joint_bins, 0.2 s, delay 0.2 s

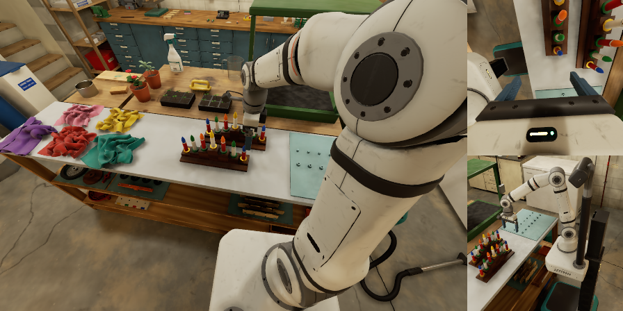R joints -21 7 115 0 57 -65, 451 151 254, 0 1 -100, 100 -7 0, 102. Torso joints 562. Base. Camera -2 158 707, 62 7 -78, 11 -99 0

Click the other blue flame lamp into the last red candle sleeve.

128 128 128 128 128 128 254 128 128 128 128
